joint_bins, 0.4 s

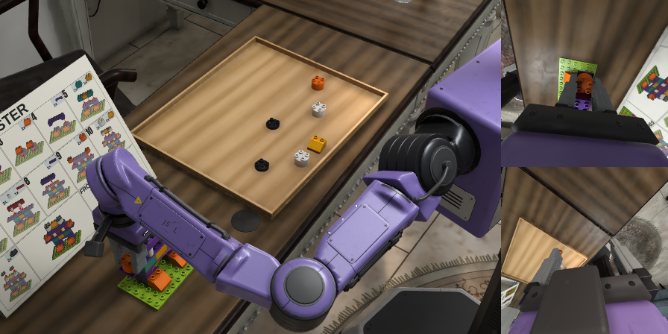R joints 135 30 46 60 91 118 -172, 593 -304 302, 0 0 -100, -52 -85 0, 94. L joints 145 106 48 92 -57 -128 -40, 371 619 92, 1 1 -100, 97 25 1, 30. Torso joints 640. Camera -311 977 1069, 51 -49 -71, -69 -73 0

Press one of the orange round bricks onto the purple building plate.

128 128 128 128 128 128 128 255 127 127 129 128 130 127 129 4 128
